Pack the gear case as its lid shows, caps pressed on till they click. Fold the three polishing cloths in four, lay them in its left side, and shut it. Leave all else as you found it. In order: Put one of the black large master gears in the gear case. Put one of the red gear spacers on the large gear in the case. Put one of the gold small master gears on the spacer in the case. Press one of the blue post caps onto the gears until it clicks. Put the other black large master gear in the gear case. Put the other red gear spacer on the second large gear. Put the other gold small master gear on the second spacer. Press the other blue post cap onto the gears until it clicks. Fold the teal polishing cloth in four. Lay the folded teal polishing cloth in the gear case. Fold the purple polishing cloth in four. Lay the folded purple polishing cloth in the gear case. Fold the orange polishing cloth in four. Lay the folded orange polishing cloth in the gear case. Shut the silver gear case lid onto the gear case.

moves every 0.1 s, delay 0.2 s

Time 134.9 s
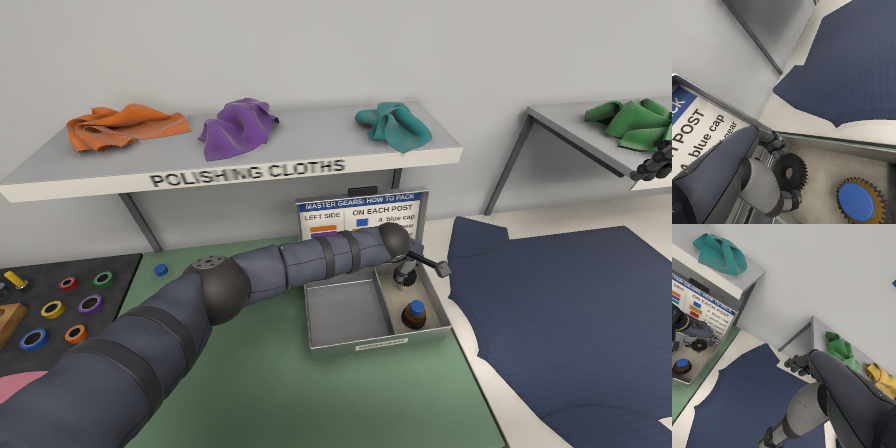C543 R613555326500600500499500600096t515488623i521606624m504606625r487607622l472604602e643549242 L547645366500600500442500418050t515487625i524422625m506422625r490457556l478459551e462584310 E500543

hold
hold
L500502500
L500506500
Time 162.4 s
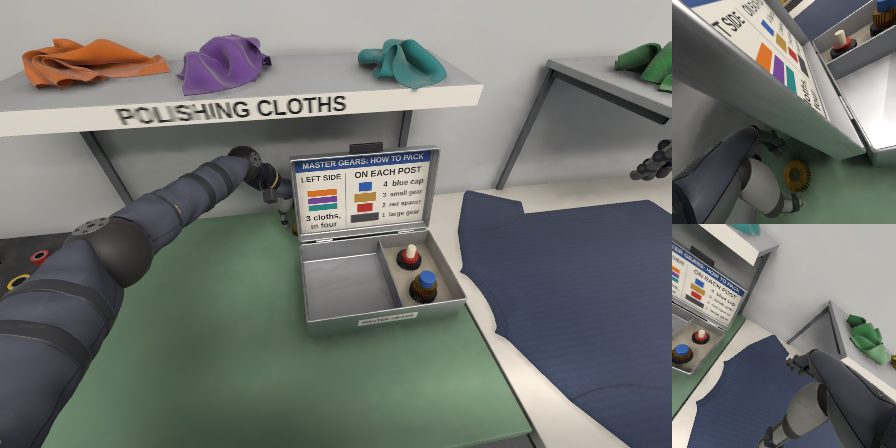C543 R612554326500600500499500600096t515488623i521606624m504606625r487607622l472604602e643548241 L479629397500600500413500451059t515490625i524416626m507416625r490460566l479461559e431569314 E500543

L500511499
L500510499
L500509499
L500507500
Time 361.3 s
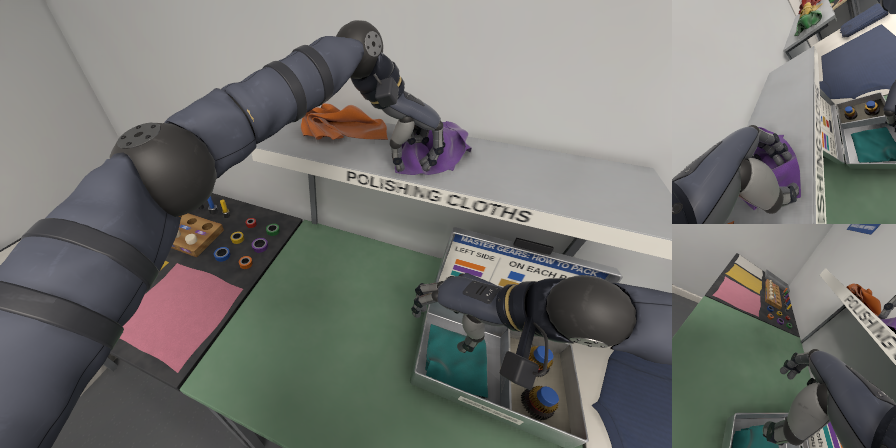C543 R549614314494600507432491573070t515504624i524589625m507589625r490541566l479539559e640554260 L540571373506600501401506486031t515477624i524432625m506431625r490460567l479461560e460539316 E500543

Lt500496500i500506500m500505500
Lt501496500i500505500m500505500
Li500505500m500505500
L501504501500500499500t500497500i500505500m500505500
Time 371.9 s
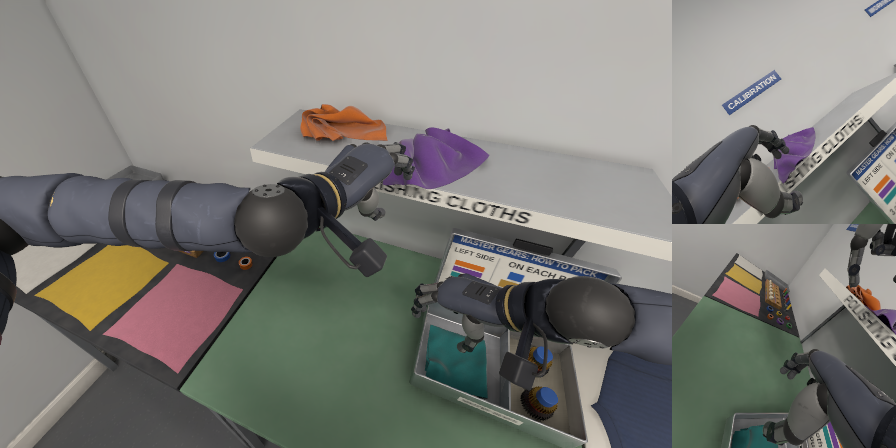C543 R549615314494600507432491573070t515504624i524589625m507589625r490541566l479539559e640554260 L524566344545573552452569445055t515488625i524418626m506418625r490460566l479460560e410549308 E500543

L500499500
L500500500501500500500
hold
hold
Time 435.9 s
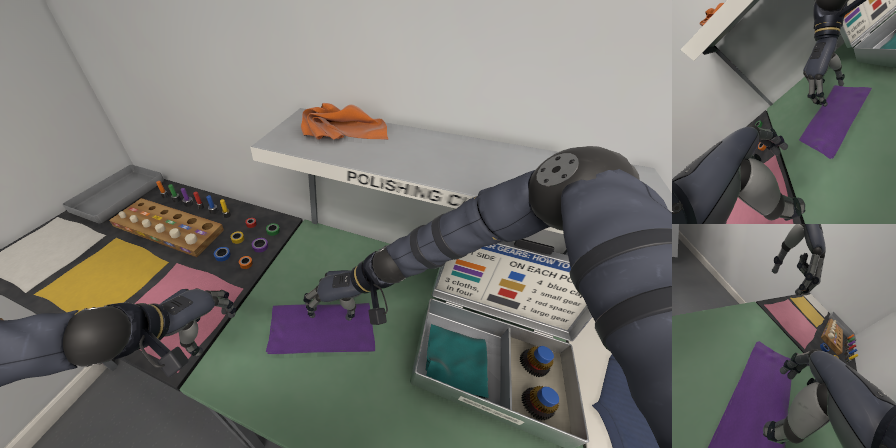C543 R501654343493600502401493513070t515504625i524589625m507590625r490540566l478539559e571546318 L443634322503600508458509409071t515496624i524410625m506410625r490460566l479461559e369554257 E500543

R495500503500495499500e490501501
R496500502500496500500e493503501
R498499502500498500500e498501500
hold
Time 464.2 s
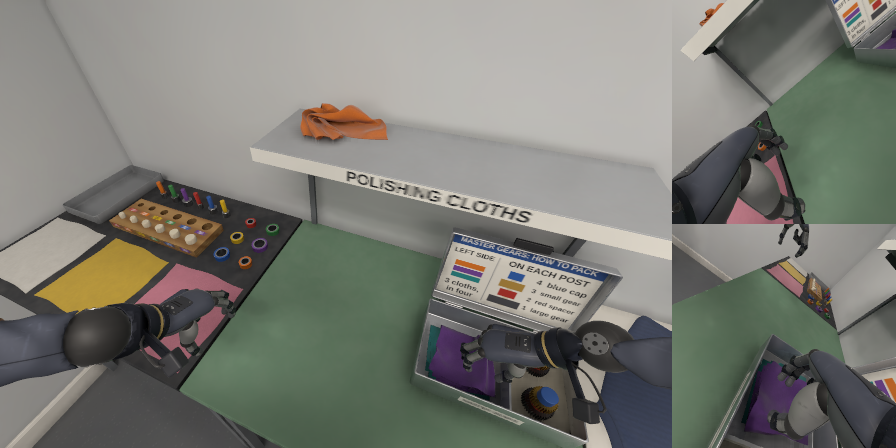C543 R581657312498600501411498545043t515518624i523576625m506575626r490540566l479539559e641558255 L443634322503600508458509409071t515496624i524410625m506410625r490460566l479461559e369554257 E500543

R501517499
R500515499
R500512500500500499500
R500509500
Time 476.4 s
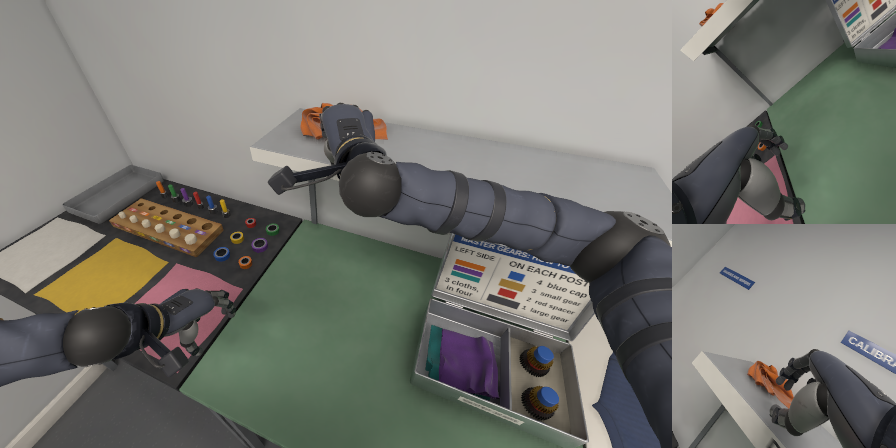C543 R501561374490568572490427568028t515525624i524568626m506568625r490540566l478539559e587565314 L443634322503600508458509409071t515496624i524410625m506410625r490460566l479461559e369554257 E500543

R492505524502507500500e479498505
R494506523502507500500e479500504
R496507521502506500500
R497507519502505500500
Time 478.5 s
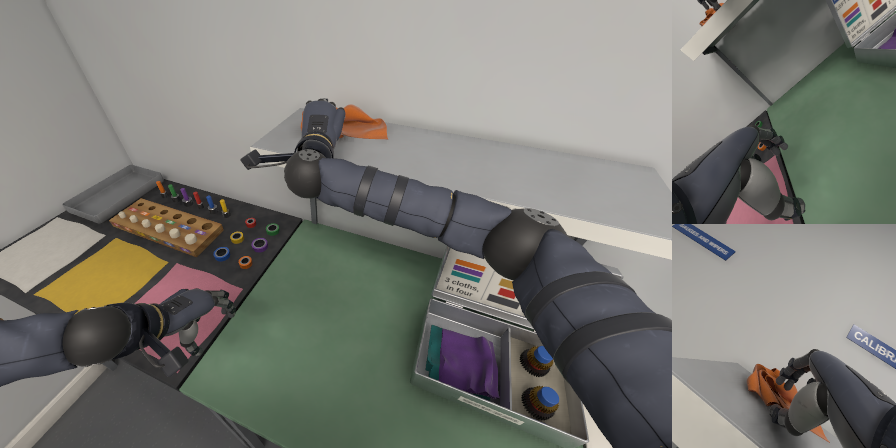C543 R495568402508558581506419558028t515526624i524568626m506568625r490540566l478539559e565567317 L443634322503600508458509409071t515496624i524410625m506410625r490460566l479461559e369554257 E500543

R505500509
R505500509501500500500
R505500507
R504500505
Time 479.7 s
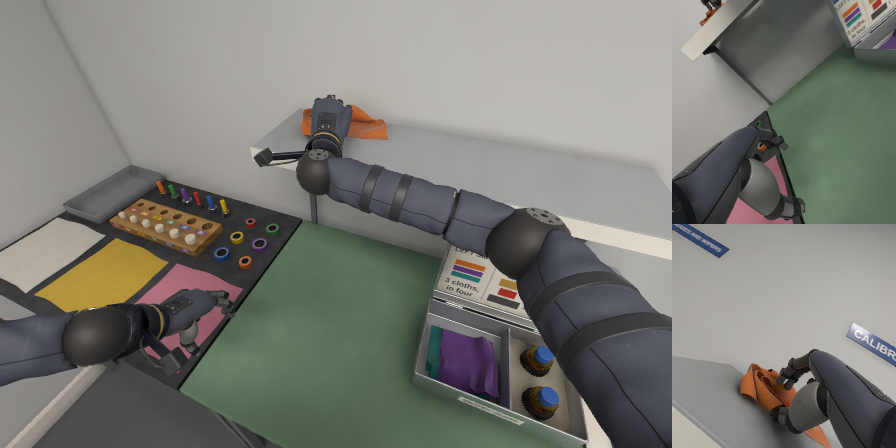C543 R498568408508555583506416554027t515526625i524568626m506568625r490540566l478539559e566567317 L443634322503600508458509409071t515496624i524410625m506410625r490460566l479461559e369554257 E500543

hold
hold
R500500500
hold
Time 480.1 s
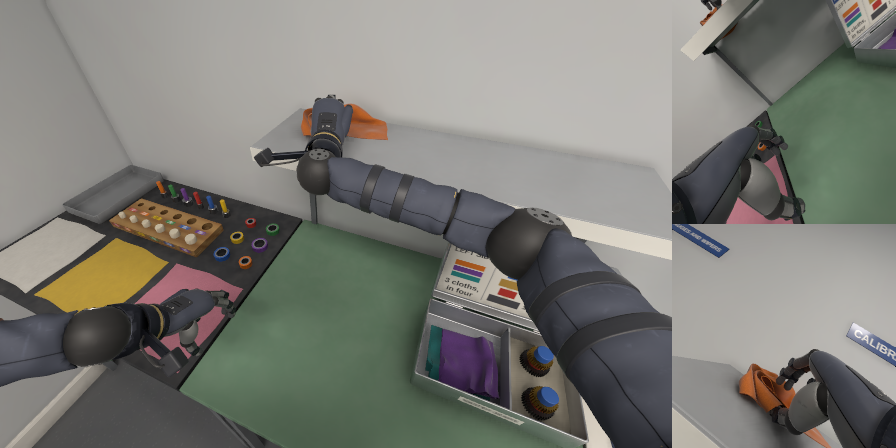C543 R499567408508555583506416554027t515526624i524568626m506568625r490540566l478539559e566567317 L443634322503600508458509409071t515496624i524410625m506410625r490460566l479461559e369554257 E500543

Rt499498500
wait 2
R501500502
R501500503
R502499504
R502499505t500498501
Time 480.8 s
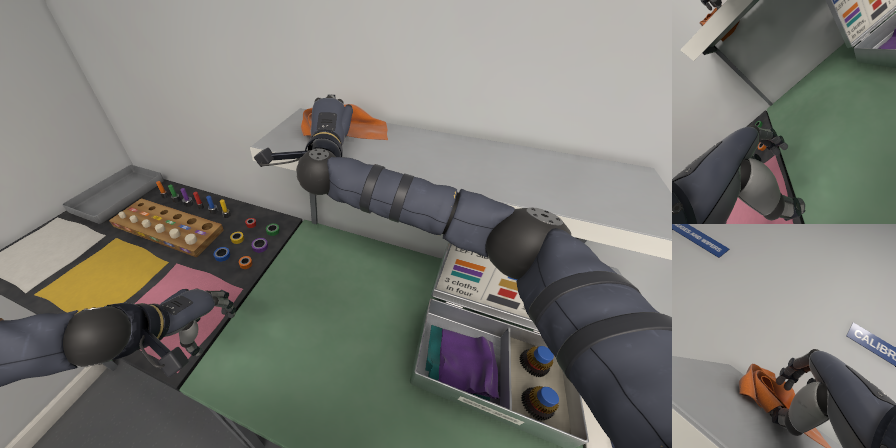C543 R499567408508555583506416554028t515525624i524568626m506568625r490540566l478539559e566567317 L443634322503600508458509409071t515496624i524410625m506410625r490460566l479461559e369554257 E500543

R502500505
R501500504t500500501
hold
Rt500500499
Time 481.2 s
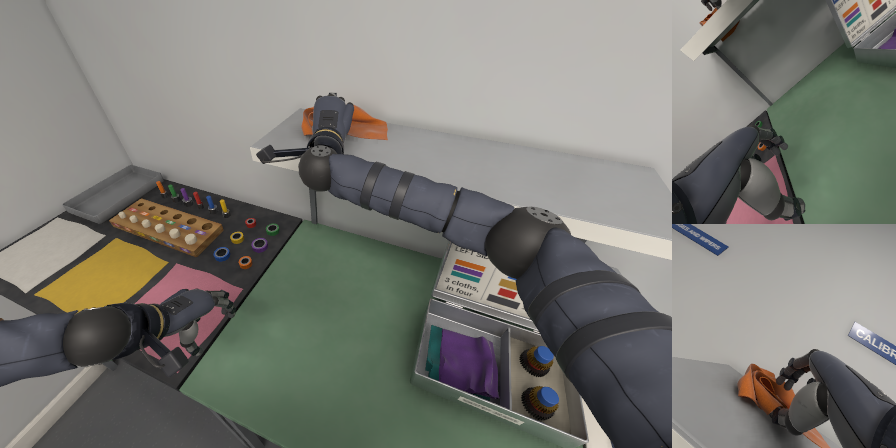C543 R499567410508555583506416555029t515524625i524568626m506568625r490540566l478539559e565567317 L443634322503600508458509409071t515496624i524410625m506410625r490460566l479461559e369554257 E500543

hold
hold
hold
Rt500504500i500494500m500495500
hold
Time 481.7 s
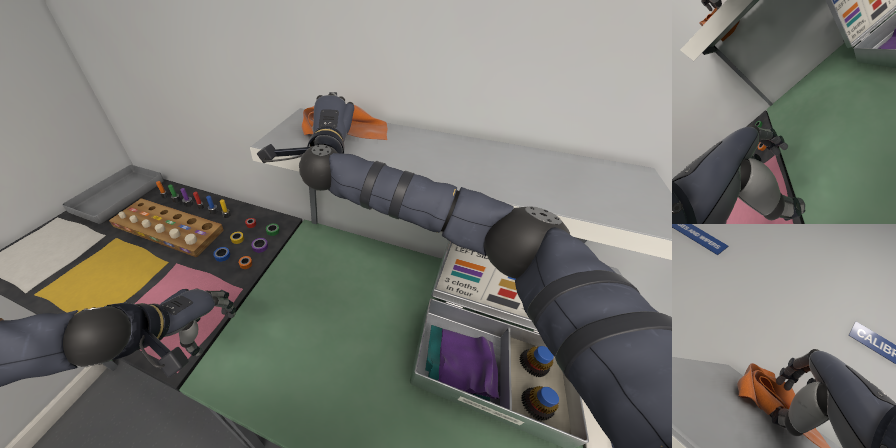C543 R499567410508555583506416555028t515525624i524568626m506568625r490540566l478539559e565567317 L443634322503600508458509409071t515496624i524410625m506410625r490460566l479461559e369554257 E500543

Ri500494500m500495500
Rt500504501i500494500m500494500
Rt500503500i500494500m500495500
Rt500504500i500494500m500494500
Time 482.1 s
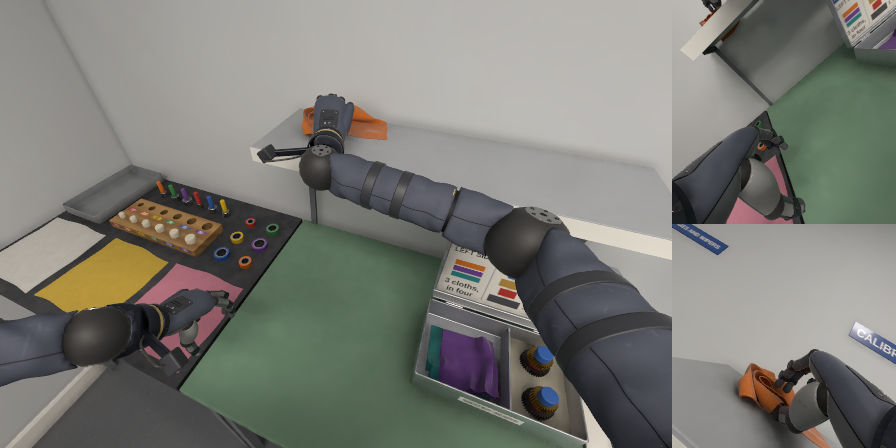C543 R499567410508555583506416554019t515528624i524562626m506563626r490540566l478539559e565567317 L443634322503600508458509409071t515496624i524410625m506410625r490460566l479461559e369554257 E500543

Rt500506500i500494500m500494500
Ri500494500m500494500
Rt500505500i500493499m500494499
Rt500506500i499493499m500494500
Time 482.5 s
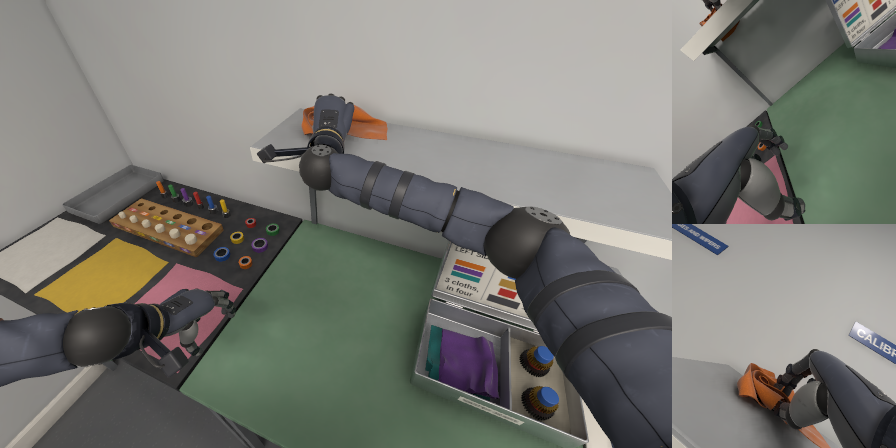C543 R499567410508555583506416554008t515533624i524555626m506556626r490540566l478539559e565567317 L443634322503600508458509409071t515496624i524410625m506410625r490460566l479461559e369554257 E500543

Rt500506500m500494500
Rt500508499
Rt501513496i498494498m499494497
Rt503524491i497489496m498488493r500500497l501500498
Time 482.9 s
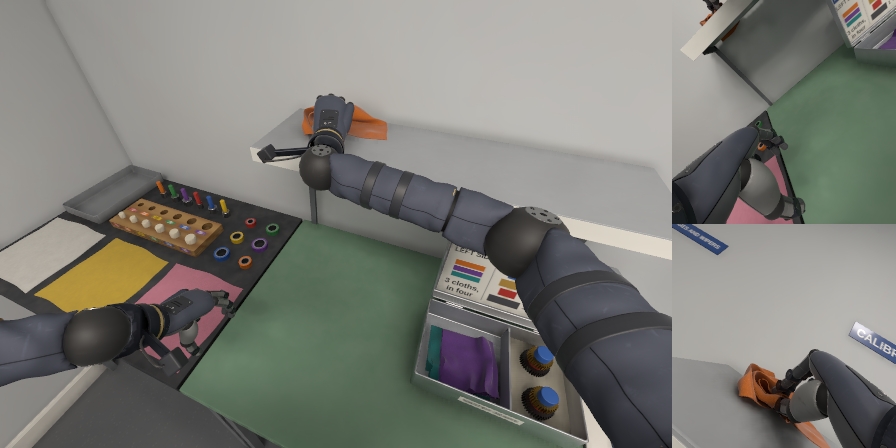C543 R499567410508555583506416554000t514535626i524549625m507551627r490540566l478539559e565567317 L443634322503600508458509409071t515496624i524410625m506410625r490460566l479461559e369554257 E500543

Rt504534485i495485493m498483490
Rt504534485i494485493m499483490r500500497l501500497
R500499499r500500497
Rl501500498
R501499499r500500497l500500498
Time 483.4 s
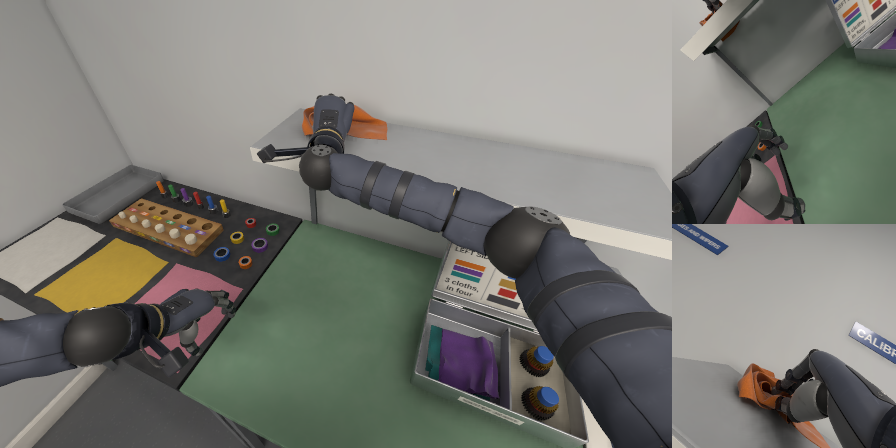C543 R499567410508555583506416554000t514538625i524548625m505550627r490540563l479539557e565567317 L443634322503600508458509409071t515496624i524410625m506410625r490460566l479461559e369554257 E500543

R501500498l500500498
R500500498r500501497l500500498
Rr500501497l500501498
R500499499l500501498
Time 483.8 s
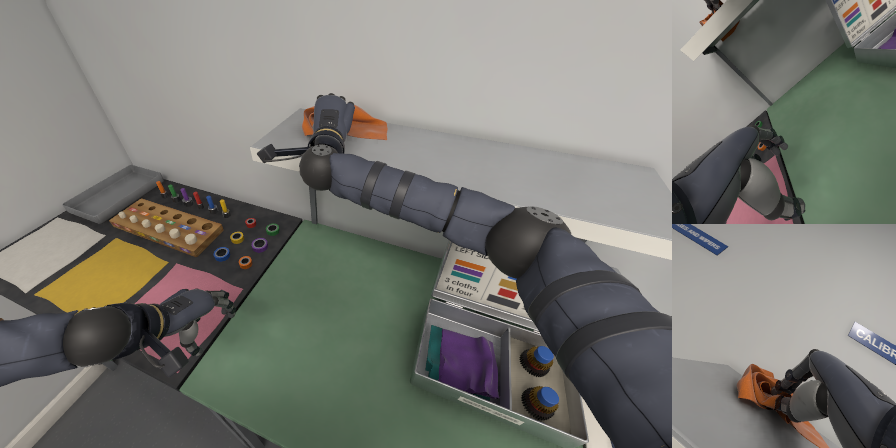C543 R499567410508555583506416554000t514538625i525548625m506550627r490540560l479539554e566567317 L443634322503600508458509409071t515496624i524410625m506410625r490460566l479461559e369554257 E500543

Rr500501498
R500500499l500501499
R500500499r500501499l500501499
R500500499r500501499l500501499
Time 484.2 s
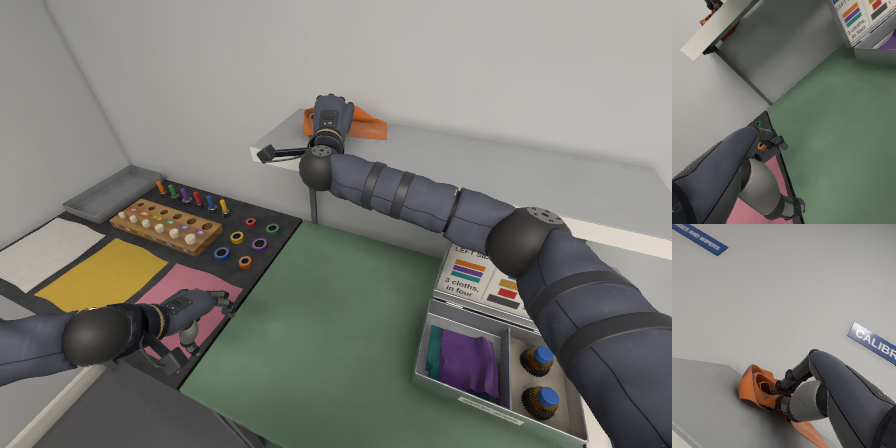C543 R499567409508555583506416554000t514538625i525548625m506550627r490541557l478540552e566567317 L443634322503600508458509409071t515496624i524410625m506410625r490460566l479461559e369554257 E500543

hold
Rr499501499
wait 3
R500493497 Lt500494500i500507500m500506500
R501486494499499500500 Lt500488500i500513500m500512500
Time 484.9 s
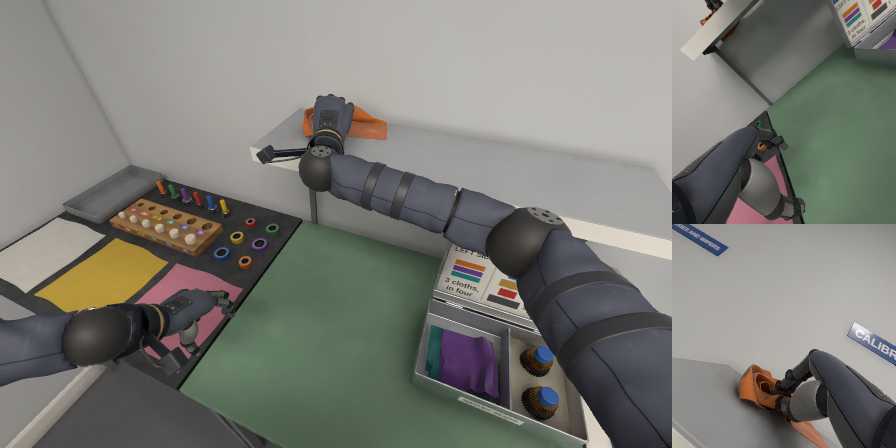C543 R499567409508555583506416554000t514538625i525548625m506550627r489543556l478542551e566567317 L443634322503600508458509409071t515496624i524410625m506410625r490460566l479461559e369554257 E500543

R501481491497499500500e508487501 Lt500488500i500513500m500512500
R502480488496499500500 Lt500489500i500511500m500512500
R502481484495497500500 Lt500492500i500505500m500505500
R502484481494496500500 Lt500498500i500503500m500504500
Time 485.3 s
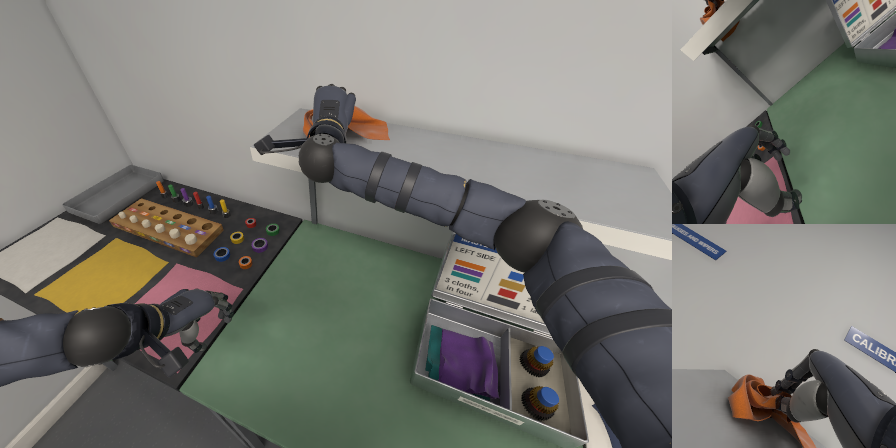C543 R500561406507557582505418557000t514538625i525548625m506550627r489543556l478542551e568564318 L443634322503600508458509409047t515485625i524423625m506422625r490460566l479461559e369554257 E500543

R503485478494495500500 Lt500497500
R504487475494495500500 Lt500495499i499503500m500504499
R504488473494495500500e519492497 Lt500498500i500501500m500501500
R504489471494494500500e518490497
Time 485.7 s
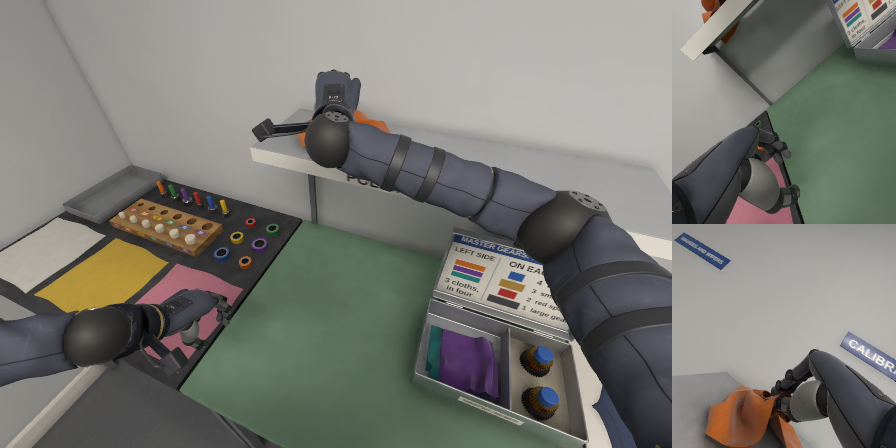C543 R501554397502564577501423564000t514538625i525548625m506550627r489543556l478542551e573560318 L443634322503600508458509409037t515480625i524428625m506428625r490460566l479461559e369554257 E500543

R504491471494494500500e516491497 Li500499500
R504493471493495500500
R504495472493494500500
R504497474494493499500
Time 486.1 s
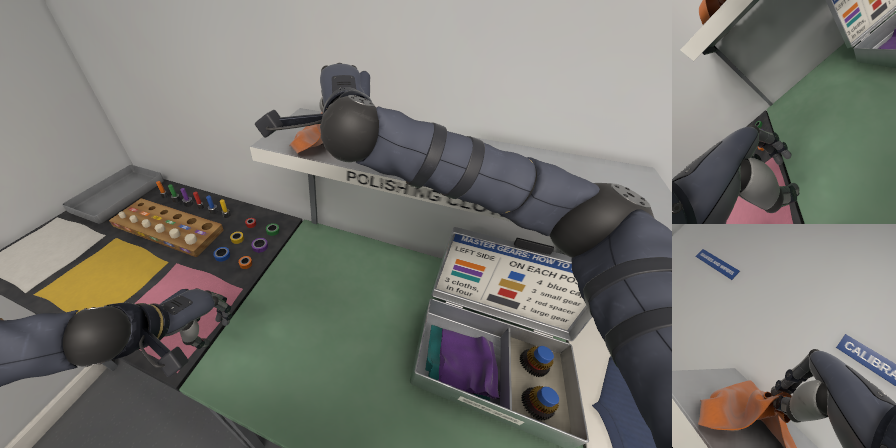C543 R502550384496570571495429570000t514538625i525548625m506550627r489543556l478542551e581556316 L443634322503600508458509409035t515478625i524428625m506428625r490460566l479461559e369554257 E500543

R505500475493493498500
R505500476493492498500
R504501476493491498500e517496494
R504502476493491498500e515496494
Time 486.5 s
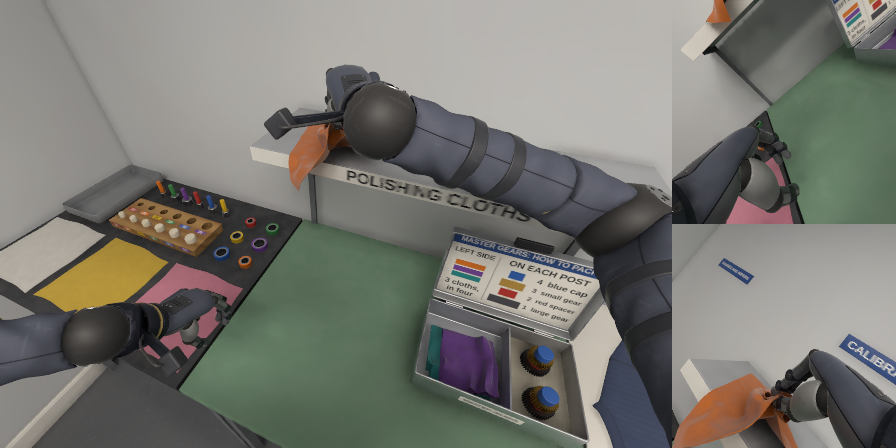C543 R504549374491576564488435575000t514538625i525548625m506550627r489543556l478542551e587555315 L443634322503600508458509409035t515478625i524428625m506428625r490460566l479461559e369554257 E500543

R504502476494491498500e514498494
R504504477493491498500e513499494
R504503478493491498500e512498494
R504503478493491498500e512499494
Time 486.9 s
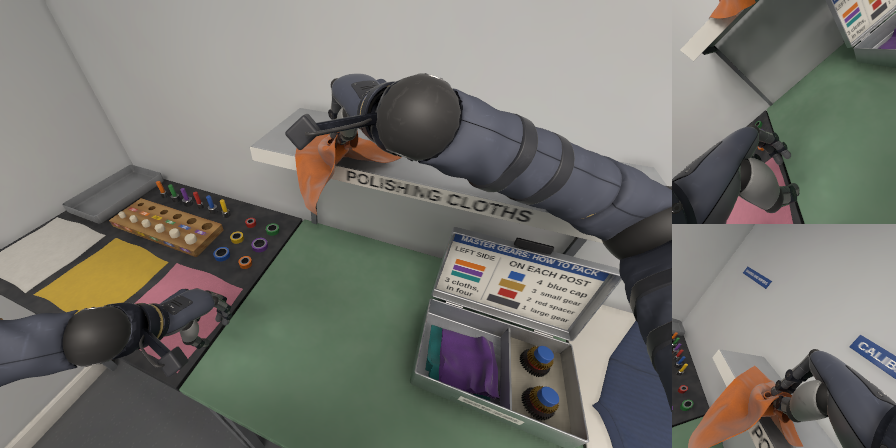C543 R505551362485583554474444579000t514538625i525548625m506550627r489543556l478542551e594554312 L443634322503600508458509409035t515478625i524428625m506428625r490460566l479461559e369554257 E500543

R504504479493492498500e513499494
R504505480493492498500e511498494
R503504481494491498500e510498494 L500499498499500498500
R503505481494491498500 L501499495497501495500
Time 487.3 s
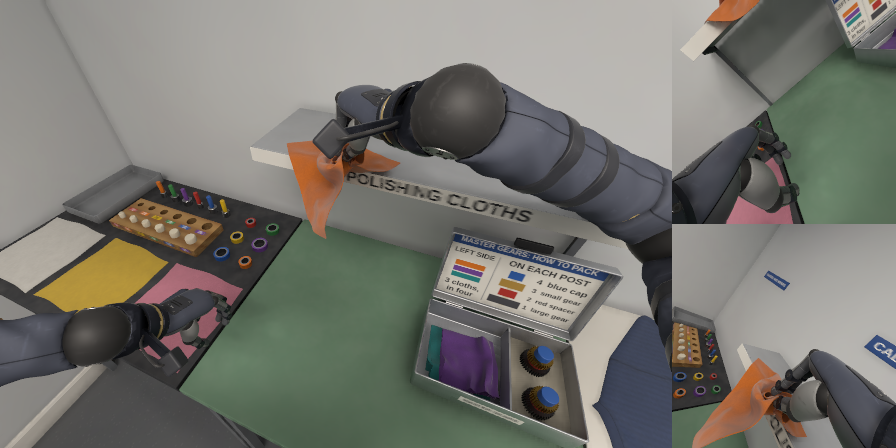C543 R507553352482588543462453580000t514538625i525548625m506550627r489543556l478542551e600554309 L443634322503600508458509409035t515478625i524428625m506428625r490460566l479461559e369554257 E500543

R503505482494491498500 L501497494496501493500
R503505482495490497500 L502496494495501492500e497502487
R503506482495490497500 L503496493494501491500
R502507482495490497500 L503496493493501490500
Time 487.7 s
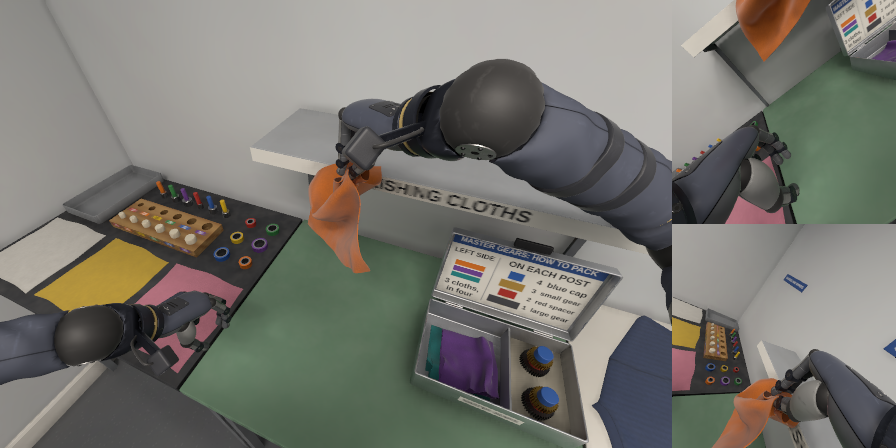C543 R508555344479592534451461578000t514538625i525548625m506550627r489543556l478542551e604554307 L443634320510599504458508410035t515478625i524428625m506428625r490460566l479461559e368554254 E500543

R502507482495490497500 L503495495493501489500
R502508482495490497500 L503496495493501489500
R502508483495491497500 L503496496493501489500
R502508484495491497500 L503497496493501489500
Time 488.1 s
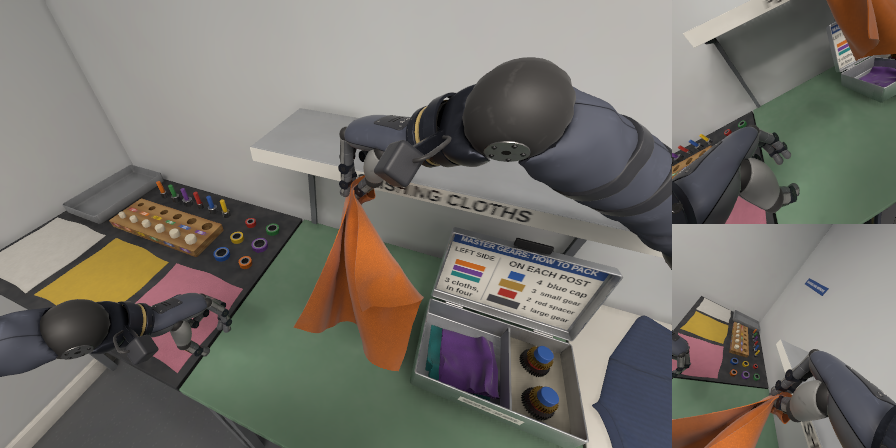C543 R510558335480595523437470571000t514538625i525548625m506550627r489543556l478542551e608555305 L445631317527596493457505410035t515478625i524428625m506428625r490460566l479461559e367554250 E500543

R502508486496490497500 L503497497493501489500
R502507487496490497500 L503497497493501490500
R502507489495490497500 L504496498493501490500
R502507491495490497500 L504496498493502489500
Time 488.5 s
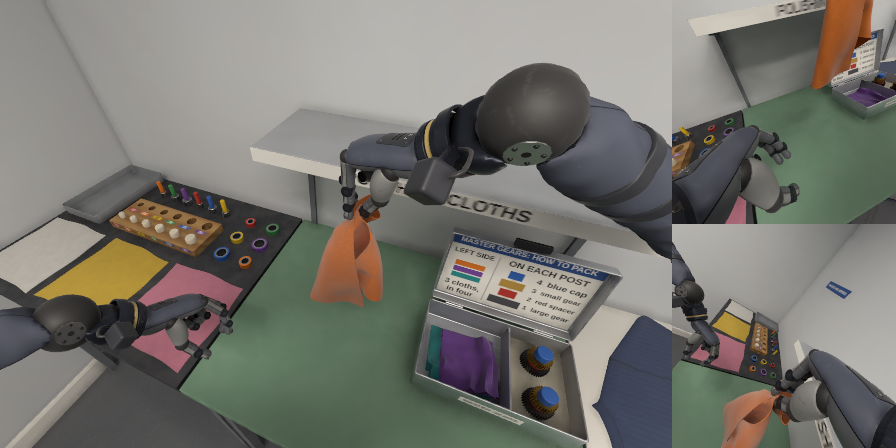C543 R511562328482597514426477563000t514538625i525548625m506550627r489543556l478542551e610556303 L447630315542589483457503410035t515478625i524428625m506428625r490460566l479461559e367553249 E500543

R502506493495491497500 L503496499493502489500
R502506495496491497500 L503496499493501489500
R502505497498490498500 L503496499493500489500
R502504498499489498500 L503497499494499489500
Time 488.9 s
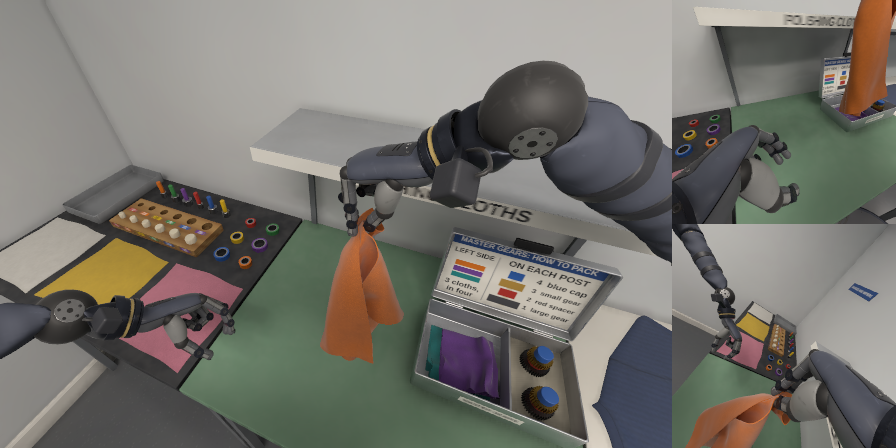C543 R511565324484599505417484554000t514538625i525548625m506550626r489543556l478542551e611557302 L449628314553581474455501411035t515478625i524428625m506428625r490460566l479461559e367554250 E500543

R502504498500489497500 L504497501495498488500
R502505498500489497500 L504496502495498488500
R502505498500489498500 L504496504495497489500
R502504498501490498500 L505497505495497489500e502511503
